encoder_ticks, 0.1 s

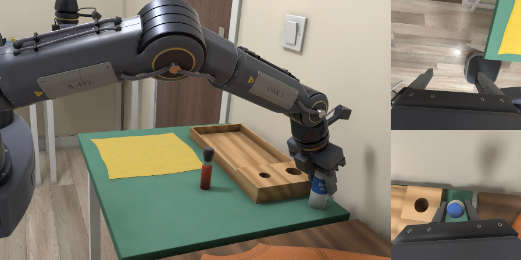R joints 13 67 14 48 -33 38 -5, 760 -256 57, 49 9 -87, 18 -98 -1, 42. L joints 31 1 -3 115 -20 54 -23, 300 418 180, 0 0 -100, 0 -100 0, 110. Torso joints 500. Base. Camera 174 -848 455, 39 85 -36, 92 -38 8
2197,2809,2211,2593,1673,2476,1990,42,2398,2059,2016,3360,1815,2665,1788,110,500,0,0,2048

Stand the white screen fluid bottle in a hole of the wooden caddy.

2197,2806,2209,2601,1672,2466,1993,2,2398,2059,2016,3360,1815,2665,1788,110,500,0,0,2048
